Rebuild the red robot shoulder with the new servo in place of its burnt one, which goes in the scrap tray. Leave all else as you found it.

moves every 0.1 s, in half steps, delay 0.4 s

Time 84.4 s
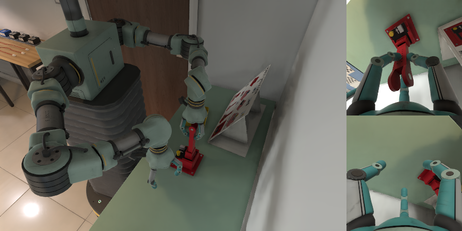C543 R484673365500600500546500589089t500448647i546526647m454526647e429599324 L515667406496600492545509589017t500515646i513492646m484491646e516609481

L498504504503500499500
L497504501506500496500
L495506496509500495500
L494508493510500493500
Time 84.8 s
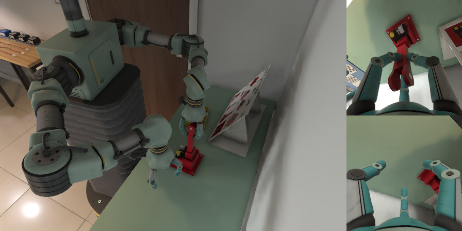C543 R484673365500600500546500589089t500448647i546526647m454526647e429599324 L514667407496599490546511588017t500515646i513492646m484491646e517610483

L494508493509500495500
L495508496509500495500
L496508498
L496508500m510504495
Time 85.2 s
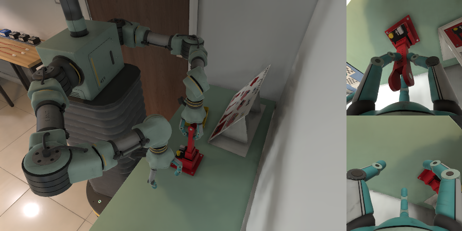C543 R484673365500600500546500589089t500448647i546526647m454526647e428599324 L514669407497600492546508588017t500515646i513492646m484491646e516610482

L497510503
L497512503
L497512503
L497512501
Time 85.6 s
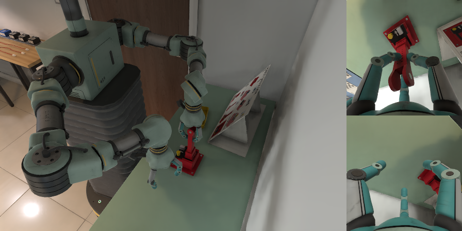C543 R484674364500600500546500589089t500448647i546526647m454526647e429599324 L514670405499600497546503589017t500515646i513492646m484491646e515609478

L499510502
L499506502
hold
Lt500494497i490506495m511505495
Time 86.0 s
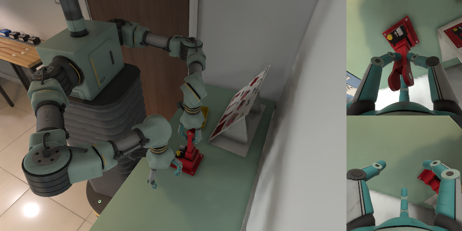C543 R484673365500600500546500589089t500448647i546526647m454526647e429599324 L514672405500600498546502589017t500515646i513492646m484491646e515610478

Lt500493497i489506495m512505495
Li489506494
hold
Lt500496498i494503497m506503497
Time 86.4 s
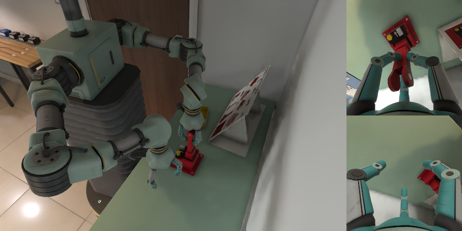C543 R484673365500600500546500589089t500448647i546526647m454526647e429599324 L514674405500600498546502589017t500515646i513492646m484491646e515611477

Lt500499500i499500500m501500500
L498498504t500502500i501499500m499499500
Lt500503500i502499500m498499500
Lt500504500i503498500m497499500
L498498504t500508500i507496500m494497500
L498490504t500513500i511494500m490494500
L498476504m493496500
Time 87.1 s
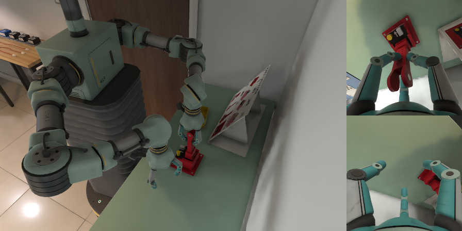C543 R484674364500600500546500589089t500448647i546526647m454526647e429600324 L514674405500600498546502589018t500515646i514491647m483490646e515611477

L498454504
L497428503
L498408504
L499394506
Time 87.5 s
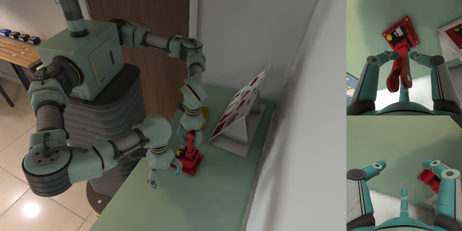C543 R484674365500600500546500589089t500448647i546526647m454526647e429599324 L514674405500600498546502589034t500524646i521488647m477487646e515611477

L506406527t500508500i507496500m493496500
L518436567502500501500t500516500i514492500m486492500
L533472607t500521500i518490500m482490500
L545500634503500499500
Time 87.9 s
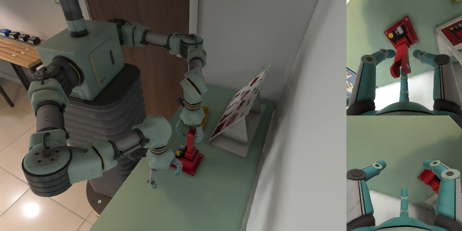C543 R484674365500600500546500589089t500448647i546526647m454526647e429599324 L514667405500600498546502589045t500531646i526484647m473485646e515606478

L549516645
L550522647503500499500m497498500
L546526641
L542528631
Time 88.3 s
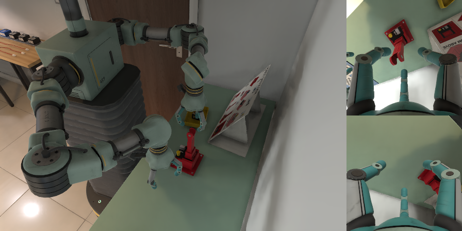C543 R484674364500600500546500589089t500448647i546526647m454526647e429599324 L515654410500600498546502589066t500542646i535479647m465480647e517598484

L533532609
L522534578502498501500
L513530545
R499498502 L505520522
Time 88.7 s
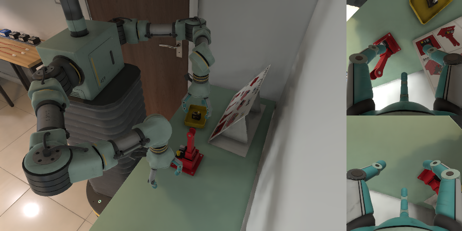C543 R485673365500600500546500589089t500448647i546526647m454526647e428600324 L524657434501600499546501589089t500553646i545474647m455474647e521599506

hold
hold
hold
hold
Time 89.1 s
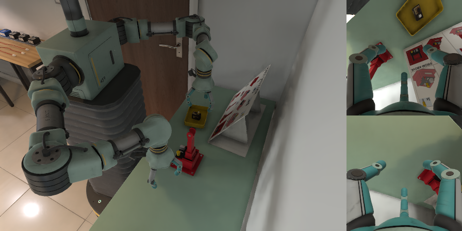C543 R484673365500600500546500589089t500448647i546526647m454526647e428600324 L528662449500600499546501589090t500553646i545474647m454474647e521602519

hold
hold
hold
hold
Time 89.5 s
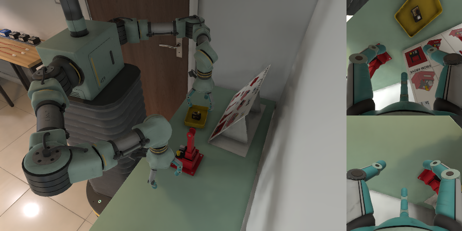C543 R484674364500600500546500589089t500448647i546526647m454526647e428600324 L529664449500600500546500589090t500553646i545474647m454474647e521603520

hold
hold
hold
hold
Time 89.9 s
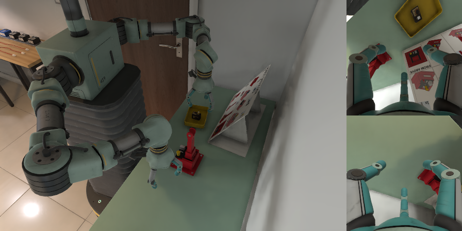C543 R484674365500600500546500589089t500448647i546526647m454526647e428600324 L529664449500600500545500589090t500553646i545474647m454474647e521603520

hold
hold
hold
hold
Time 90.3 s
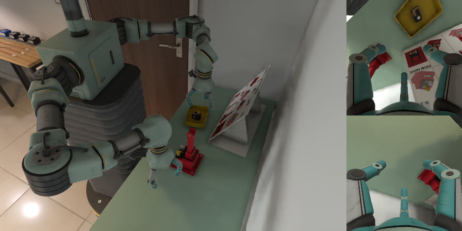C543 R484674365500600500546500589089t500448647i546526647m454526647e428600324 L529664449500600500545500589090t500553646i545474647m454474647e521603520

done
